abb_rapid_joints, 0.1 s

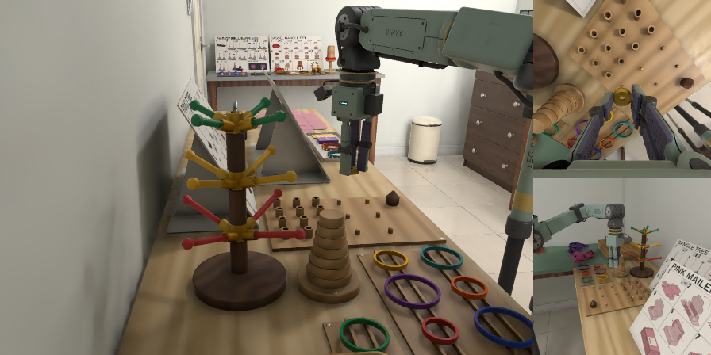R joints -14 105 78 118 72 93 -28, 503 -305 146, 0 -1 -100, -98 -21 0, 29. Torso joints 613. Base. Camera 1105 224 399, -57 -75 -34, -80 60 0
MoveAbsJ [-14.1,104.7,78.4,118.3,71.8,92.5,-28.3], vmax, fine, tool0;
g_MoveTo 28.9;
Set_torso [613.5];
Set_base [0.0,0.0,0.0];

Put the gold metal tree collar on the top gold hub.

MoveAbsJ [-16.9,106.4,76.1,112.1,69.7,95.7,-25.0], vmax, fine, tool0;
g_MoveTo 0.0;
